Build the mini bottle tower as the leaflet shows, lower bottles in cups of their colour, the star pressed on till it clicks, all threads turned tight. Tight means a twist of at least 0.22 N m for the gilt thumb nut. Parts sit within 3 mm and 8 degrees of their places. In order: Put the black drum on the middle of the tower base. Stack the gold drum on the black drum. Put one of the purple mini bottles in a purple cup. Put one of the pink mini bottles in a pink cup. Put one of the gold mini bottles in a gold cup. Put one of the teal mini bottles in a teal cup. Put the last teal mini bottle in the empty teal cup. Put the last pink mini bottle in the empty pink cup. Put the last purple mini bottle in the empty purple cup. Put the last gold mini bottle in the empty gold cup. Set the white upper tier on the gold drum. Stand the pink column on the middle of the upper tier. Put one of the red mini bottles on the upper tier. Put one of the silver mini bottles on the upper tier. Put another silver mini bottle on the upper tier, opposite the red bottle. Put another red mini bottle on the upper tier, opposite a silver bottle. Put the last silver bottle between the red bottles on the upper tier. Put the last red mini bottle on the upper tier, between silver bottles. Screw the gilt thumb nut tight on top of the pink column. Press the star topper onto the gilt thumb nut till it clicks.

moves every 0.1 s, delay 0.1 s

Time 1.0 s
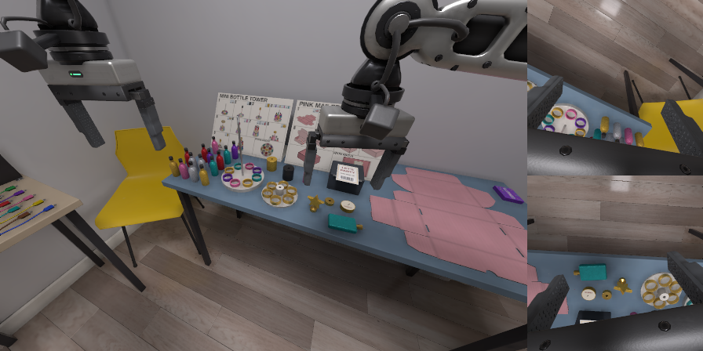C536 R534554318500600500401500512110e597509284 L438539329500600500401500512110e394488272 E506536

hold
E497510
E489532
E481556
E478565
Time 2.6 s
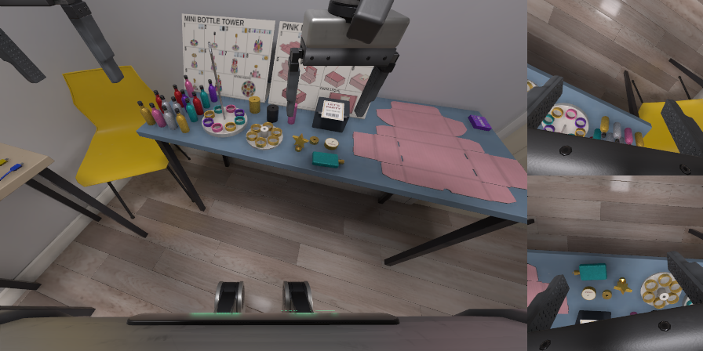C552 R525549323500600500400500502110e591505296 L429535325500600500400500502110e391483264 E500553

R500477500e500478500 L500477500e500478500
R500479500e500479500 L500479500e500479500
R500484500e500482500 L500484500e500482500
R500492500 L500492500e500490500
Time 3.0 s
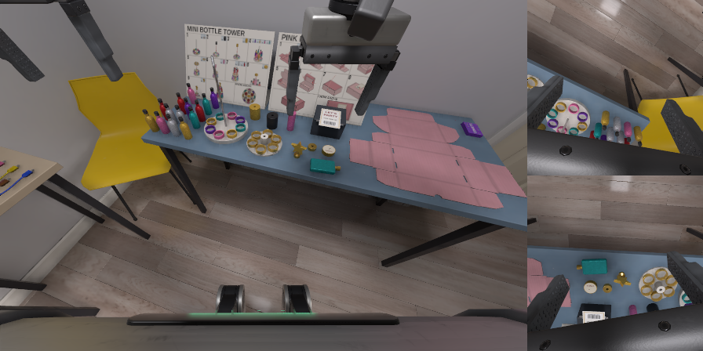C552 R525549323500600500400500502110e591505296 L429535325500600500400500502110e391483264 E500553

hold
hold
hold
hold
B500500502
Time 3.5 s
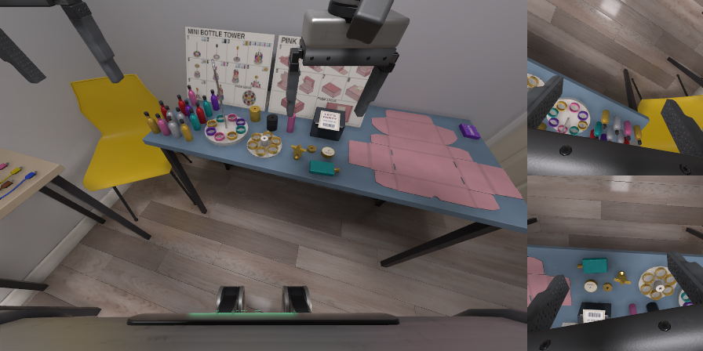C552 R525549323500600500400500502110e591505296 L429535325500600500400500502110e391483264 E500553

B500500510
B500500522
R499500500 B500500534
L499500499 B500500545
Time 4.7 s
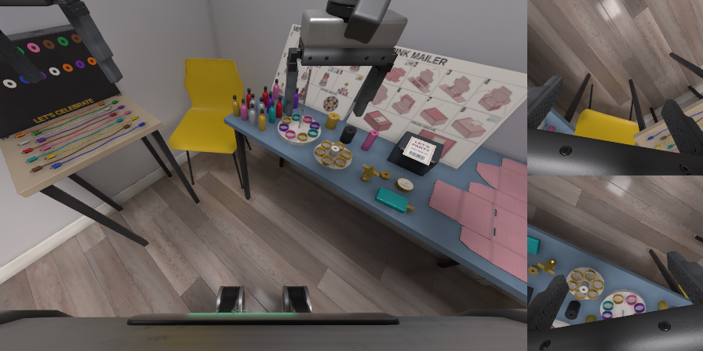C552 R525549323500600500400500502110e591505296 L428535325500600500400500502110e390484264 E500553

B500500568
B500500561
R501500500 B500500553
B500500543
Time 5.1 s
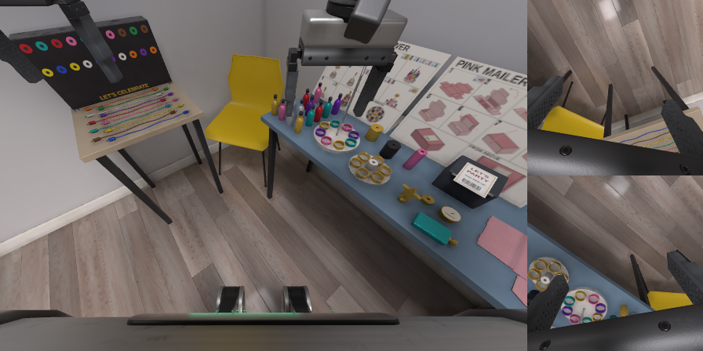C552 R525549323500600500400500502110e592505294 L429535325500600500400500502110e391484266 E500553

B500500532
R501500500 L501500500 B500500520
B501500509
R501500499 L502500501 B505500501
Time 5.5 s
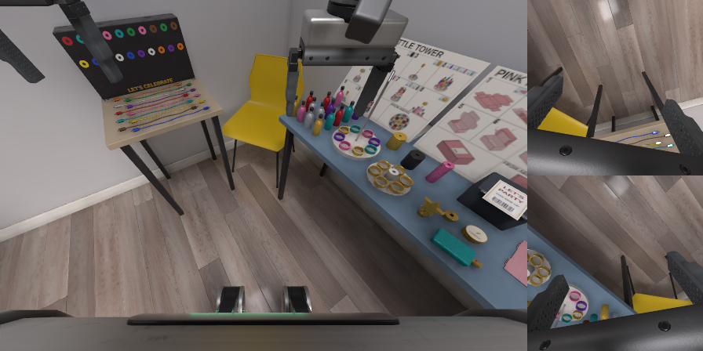C552 R525549323500600500400500502110e591505296 L429535325500600500400500502110e391483264 E500553

R501500500 L501500501 B513500499
B523500500
B532500500
B541500500
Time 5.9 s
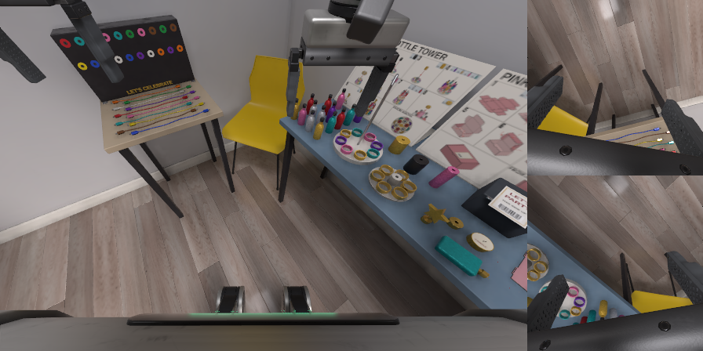C552 R525549323500600500400500502110e591505294 L429535325500600500400500502110e391483262 E500553

B549500500
B556500500
B561500500
B565500500
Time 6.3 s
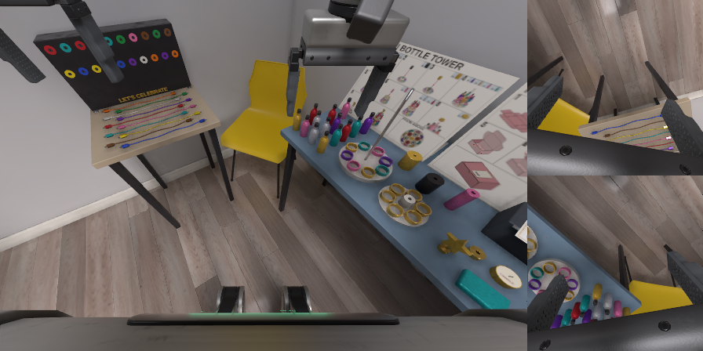C552 R525549323500600500400500502110e591505292 L429535325500600500400500502110e391483261 E500553

B567500500
B569500500
B570500500
B569500500
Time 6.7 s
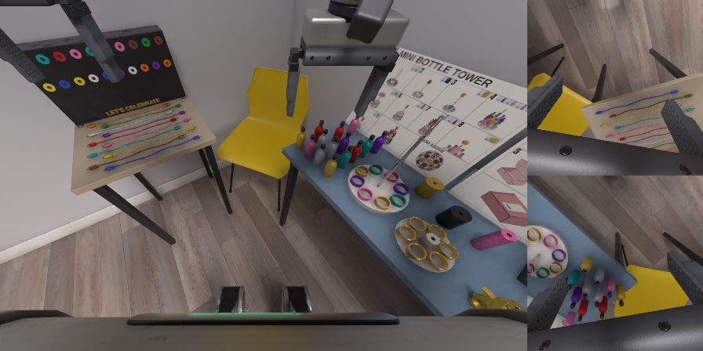C552 R525549323500600500400500502110e591505296 L429535325500600500400500502110e391483264 E500553

B566500500
B562500500
B557500499
B551500499
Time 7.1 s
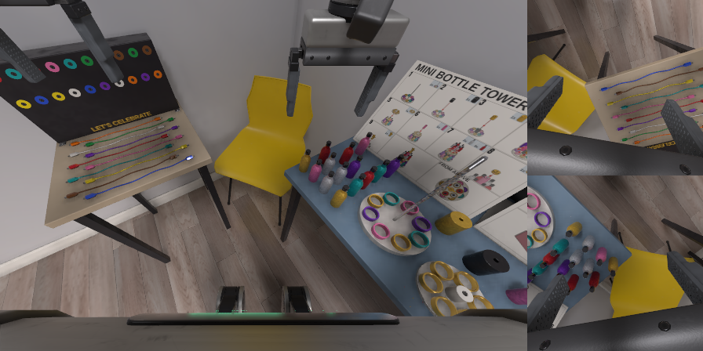C552 R525549323500600500400500502110e591505295 L429535325500600500400500502110e391483264 E500553

B544500500
B535500500
B527500500
B517500500
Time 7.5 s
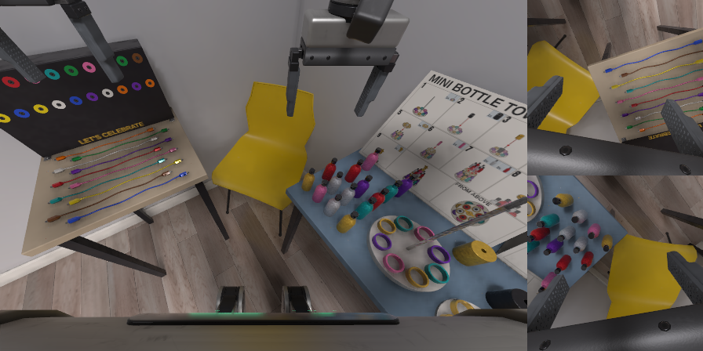C552 R525549323500600500400500502110e591505295 L429535325500600500400500502110e391483264 E500553

B508500500
B501500496
B499500489
B500500479
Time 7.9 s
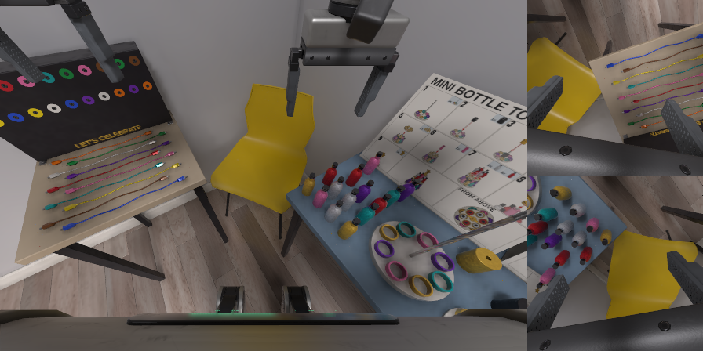C552 R525549323500600500400500502110e591505296 L429535325500600500400500502110e391483264 E500553

L501500501 B501500469
R501500500 B501500460
L501500500 B500500452
B500500444
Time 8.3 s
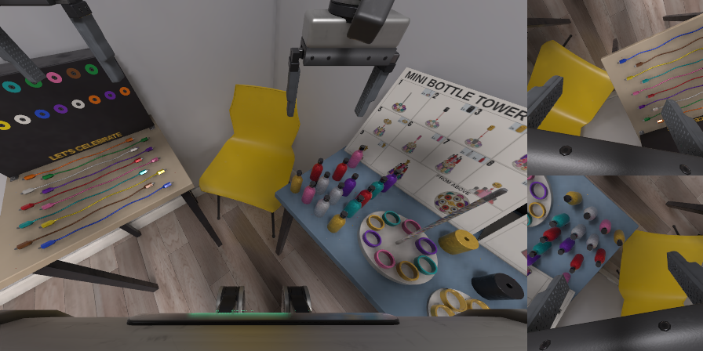C552 R526549323500600500400500502110e590505297 L429535325500600500400500502110e390483262 E500553

B500500437
L501500501 B500500432
R501500500 B500500427
B500500423
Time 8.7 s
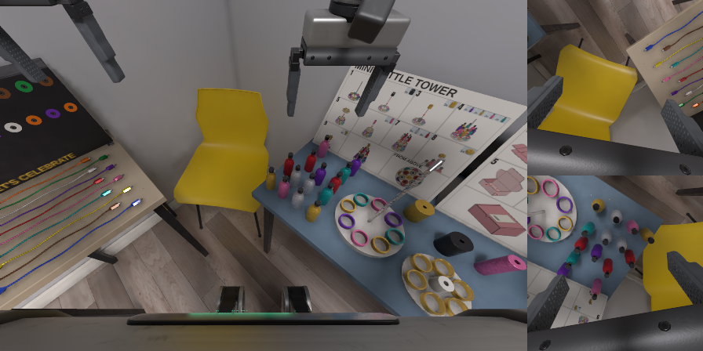C552 R526549323500600500400500502110e592505295 L429535325500600500400500502110e391483264 E500553

B500500420
B500500418
B500500418
B500500419
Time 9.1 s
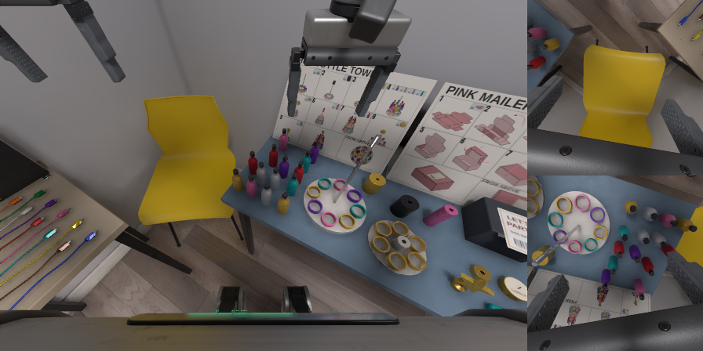C552 R526549323500600500400500502110e590505298 L429535325500600500400500502110e390483261 E500553

B500500421
B500500424
B500500428
B500500433
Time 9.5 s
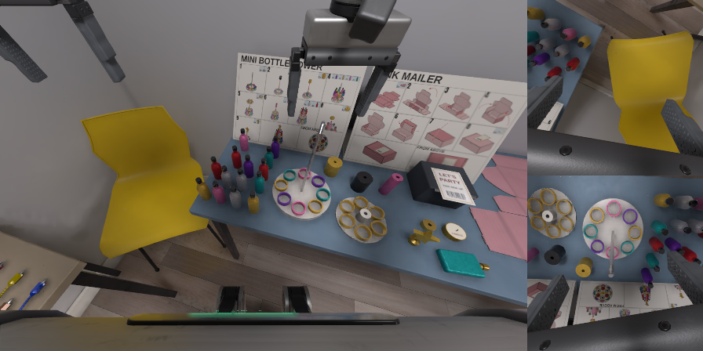C552 R526549323500600500400500502110e590505298 L429535325500600500400500502110e390483261 E500553

B500500440
B500500447
R499500500 B500500455
L499500499 B500500464
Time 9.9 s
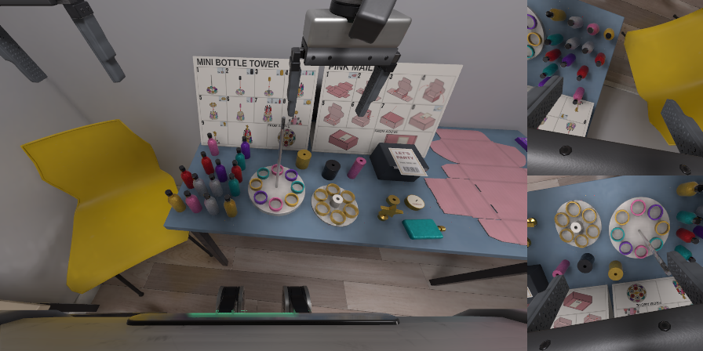C552 R526549323500600500400500502110e590505297 L429535325500600500400500502110e390483262 E500553

B500500473
B500500482
R499500500 L499500500 B500500492
hold
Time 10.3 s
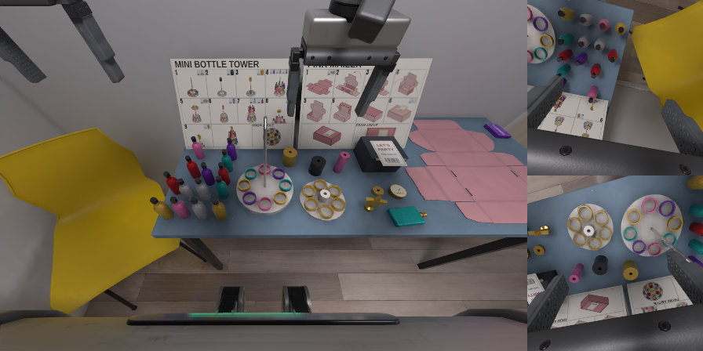C552 R526549323500600500400500502110e591505296 L429535325500600500400500502110e391483264 E500553

hold
hold
hold
R503506502502499500460 L499506499501500500460
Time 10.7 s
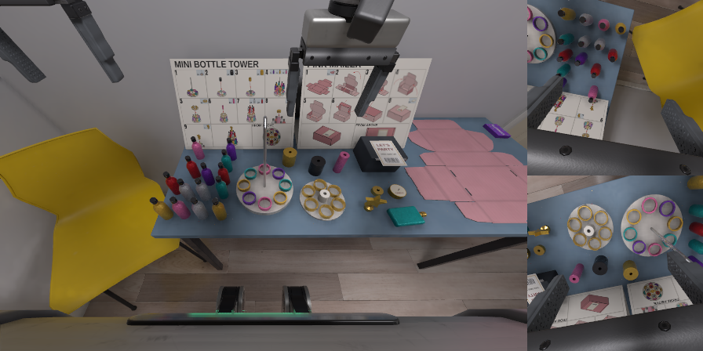C552 R525549323500600500400500502110e591505296 L429535325500600500400500502110e391483264 E500553

R506513505505497501460 L496514497502500500460
R511525510509494502460 L493526495505500500462
R516536514512492503489 L490537493507500500500
R519543517514490504500 L487545492508500500500
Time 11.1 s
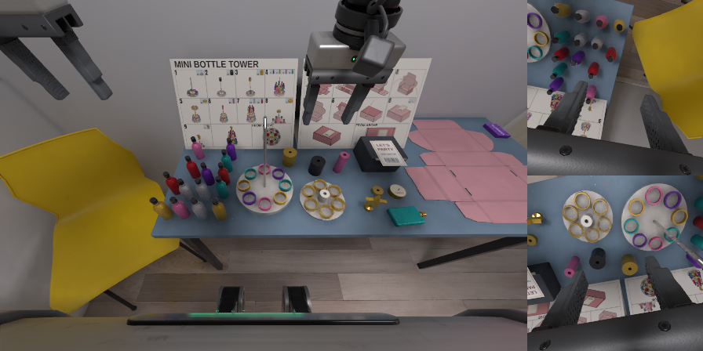C552 R530559327497599512400498494063e598511293 L426545323500600507400500501060e385489260 E500553

R520546518516490504500 L486548492508500500500
R520547518517490503500e527527481 L487549491509500500500
R520546518517489503500e526526478 L487549490509500500500
R520545518516489504500e524527476 L486550490509500500500
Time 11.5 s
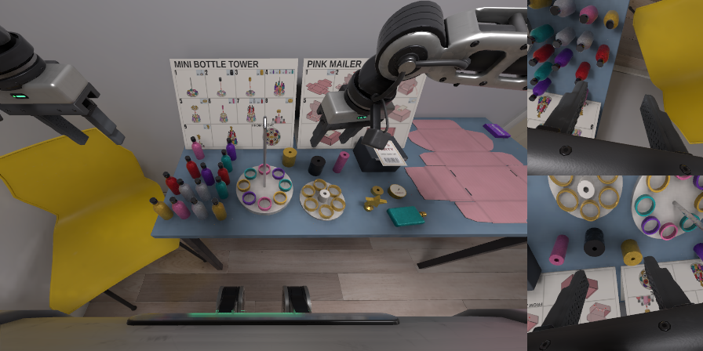C552 R539579335488593534403496477063e610523285 L420567320501598519400500501060e374503254 E500553

R519544518516490504500 L487548491508500500500
R516536514513492503500 L490537493507500501500
R512527510510493502500 L493526495505500501500
R510522509509495502500 L494521497504500501500e497571488
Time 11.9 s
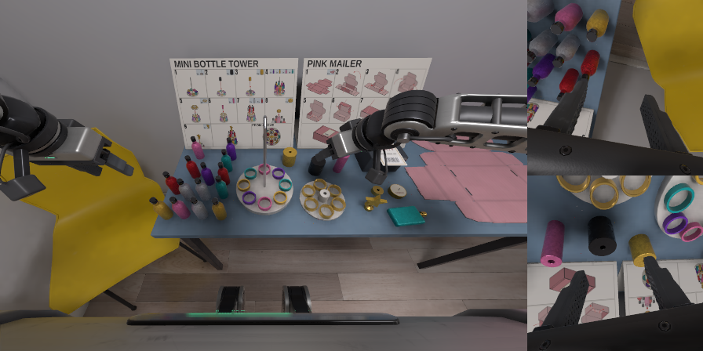C552 R545594340480585548406497465063e616531278 L416582317501596529400500502060e368521248 E500553

R509522509508495502500 L495520497503500500500e503569487
R508522510508495502500 L494518496503500500500e506548484
R506520510507495502500 L495514496e505528486
R502516509504497501500 L497508497501499501500
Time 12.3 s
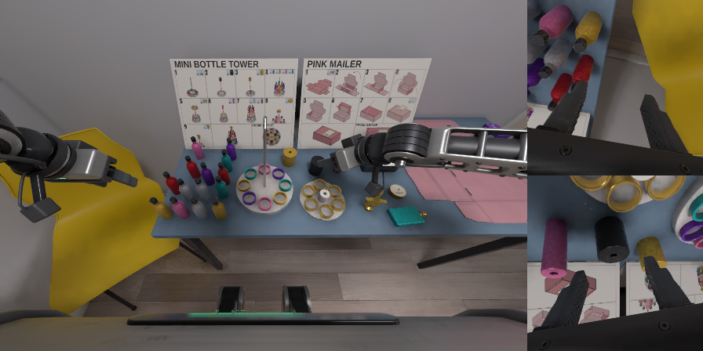C552 R548603344473578556409499458063e618536273 L414590315501594534400500502060e369548242 E500553

R498511508
R497506505501500500500 L499501500500500500500
hold
L500500500
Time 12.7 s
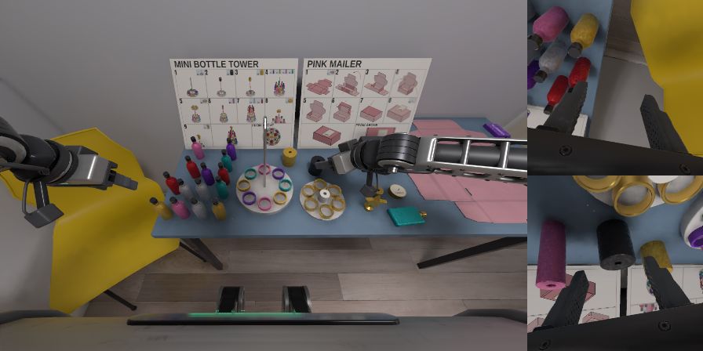C552 R548608347472577558410500456063e617539275 L413591315500594534400500501060e370551240 E500553

hold
hold
R498503502
R496507506
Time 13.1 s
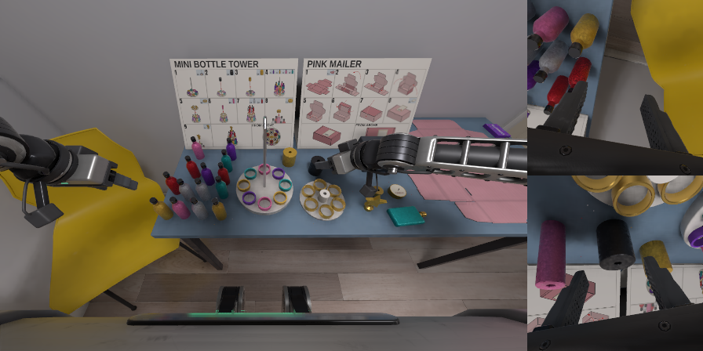C552 R548608347472577558410500456063e617539275 L413591315500594534400500501060e370551240 E500553

R494512510
R493514511
R494515511
R495513510
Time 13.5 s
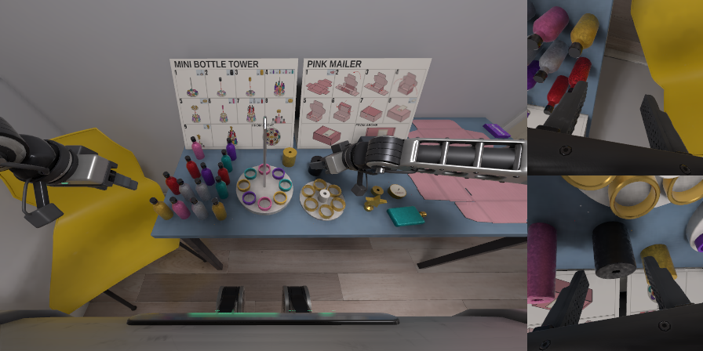C552 R545613351472577558410500456063e614541279 L413591315500594534400500501060e370551240 E500553

R496509507
R498504504
R500502501
R500501500
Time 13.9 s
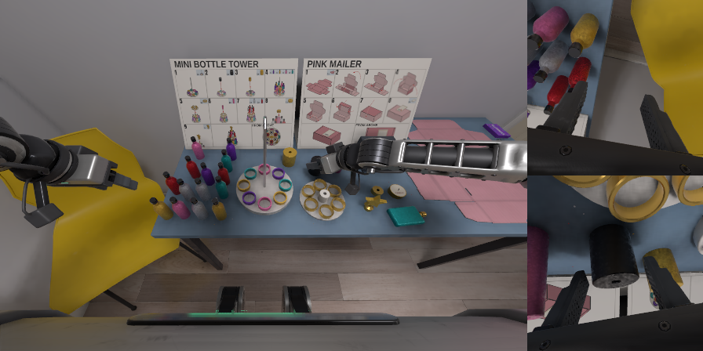C552 R544616353472577558410500456063e612544282 L413591315500594534400500501060e370551240 E500553

hold
R500500500500500500478
hold
hold
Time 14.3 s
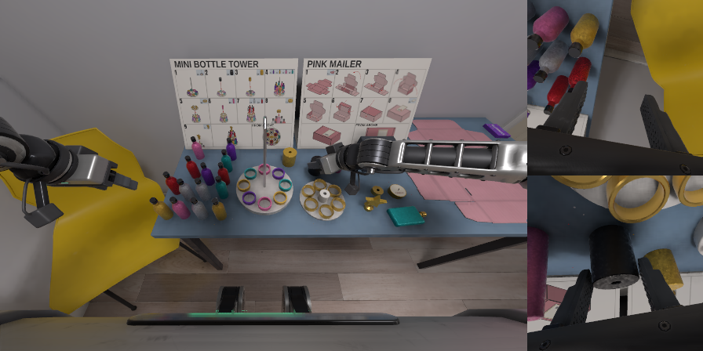C552 R544616353472577558410500456047e612544282 L413591315500594534400500501060e370551240 E500553

hold
R500499500
R500493500
R500483500500500500490
R500468500
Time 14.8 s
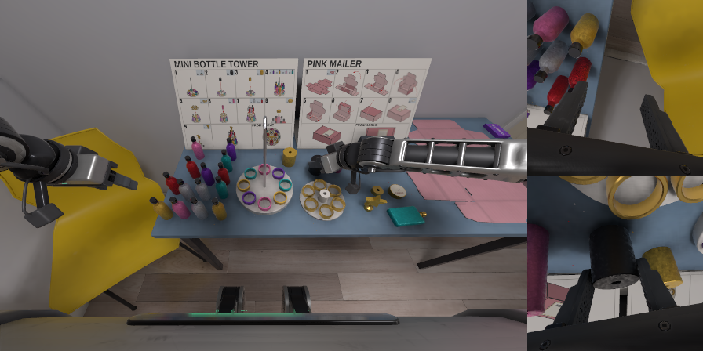C552 R544613353472577558410500456047e612542282 L413591315500594534400500501060e370551240 E500553

R500455501
R500447500e507472494
R499445500
R500444500
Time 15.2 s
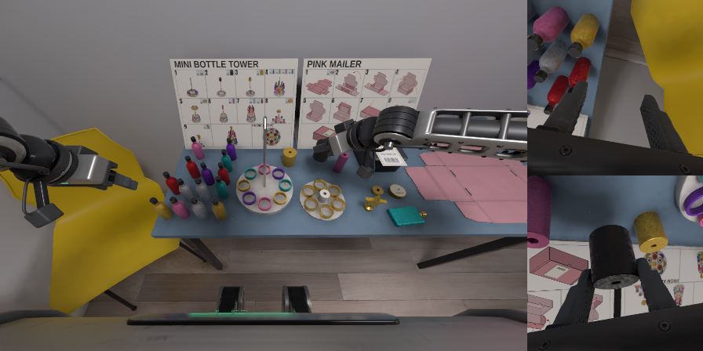C552 R544592353472577558410500456047e615532279 L413591315500594534400500501060e370551240 E500553

R500443500
R500443500
R499443500
R498443500
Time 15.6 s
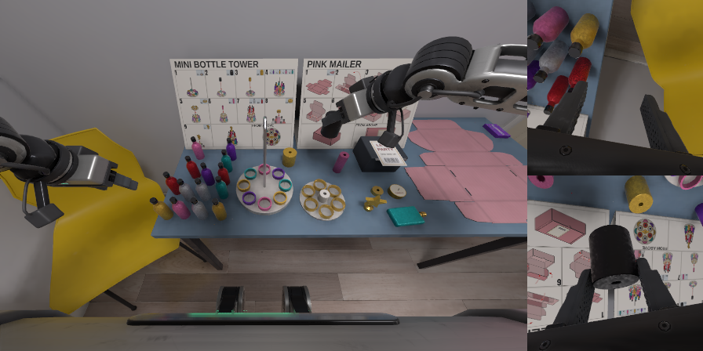C552 R544570353472577558410500456047e616525277 L413591315500594534400500501060e370551240 E500553

R496445499e495478501
R485449494e491475505
R473456489
R461471484
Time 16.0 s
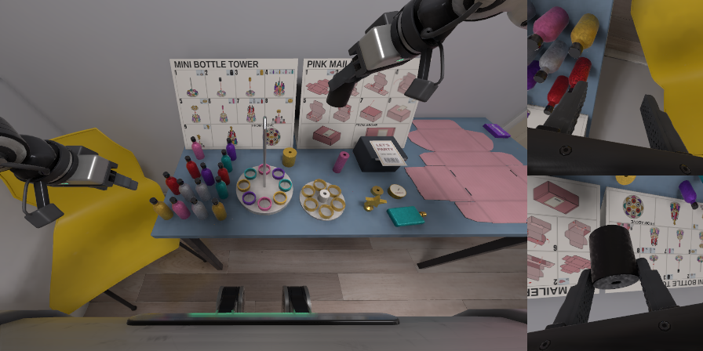C552 R538545351472577558410500456047e612513279 L413591315500594534400500501060e370551240 E500553

R453485480
R449495478
R448499477
R449500478e465480521
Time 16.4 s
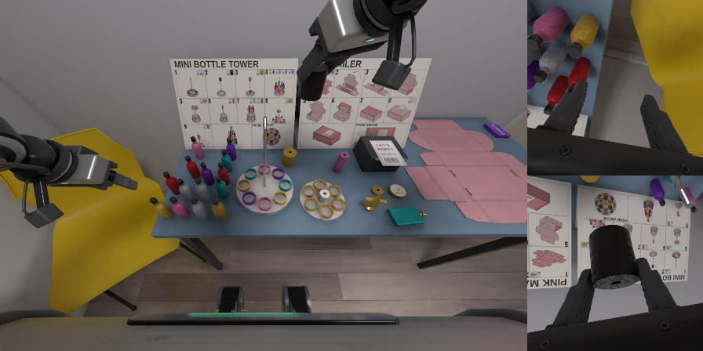C552 R520541343472577558410501456047e604507286 L413591315500594534400500501060e370551240 E500553

R452500479e463481519
R462502483e469487515
R474505489e478493510
R487508495
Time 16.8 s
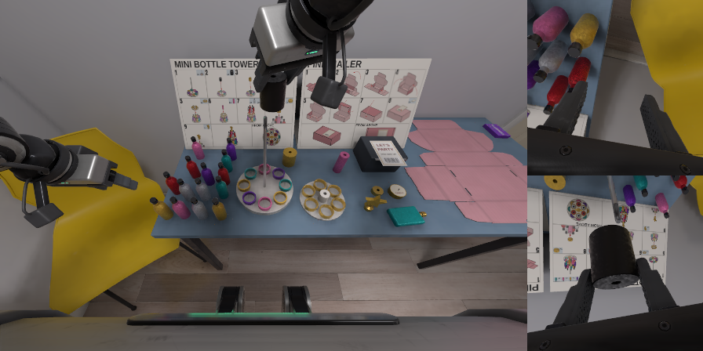C552 R500542335472577558410501456047e587499295 L413591315500594534400500501060e370551240 E500553

R496510498
R500508499
hold
hold
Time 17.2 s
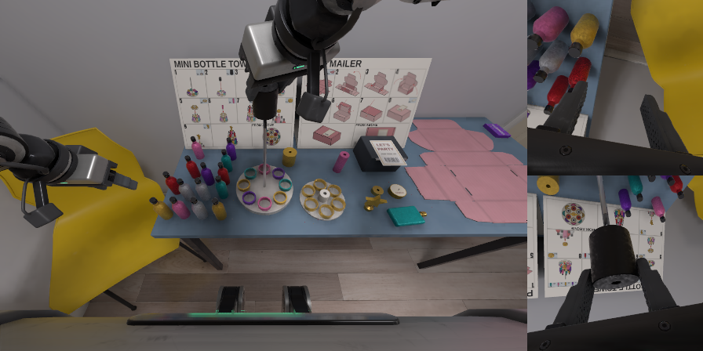C552 R499545334472577558410500456047e586500296 L413591315500594534400500501060e370551240 E500553

hold
R501500501
R501502501
R501504501
R500505500
R500505500
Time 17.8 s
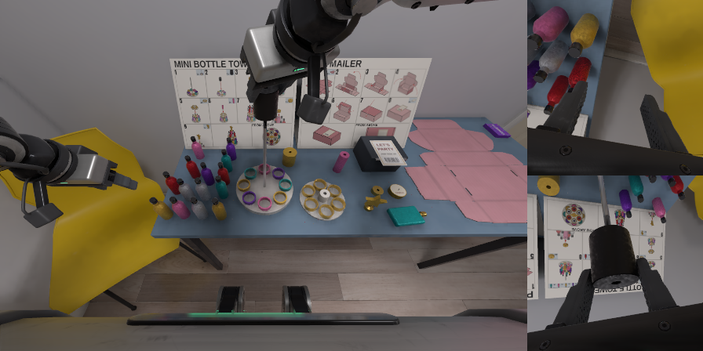C552 R499547335472577558410500456047e587501297 L413591315500594534400500501060e370551240 E500553

R500505500
R500505500
R500505500
R500505500
